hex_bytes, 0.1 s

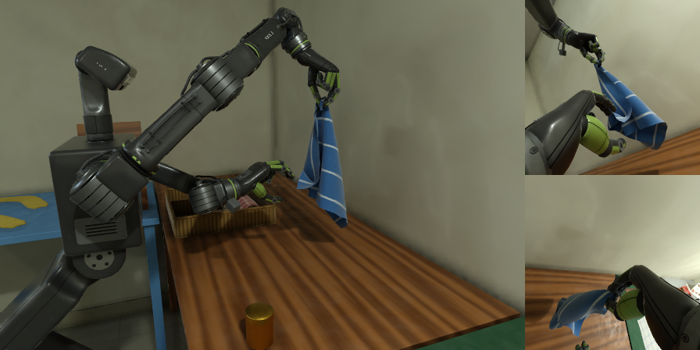R 161 40 975, 0 100 1, 97 0 -25, 0, tips 16 41 123, 23 54 125, 6 53 124, -10 43 56, -22 42 51. L 51 263 936, 77 47 43, -41 88 -24, 54, tips 15 -12 124, 23 -81 125, 6 -81 125, -10 -40 66, -22 -39 59. Base. Camera 488, 0 24 97, 100 2 0

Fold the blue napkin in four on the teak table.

800800800800800800FFF80080080080080080080080080080080080080080080080D7BE880800800800705800800800800800800800800800800800800800800800800800800
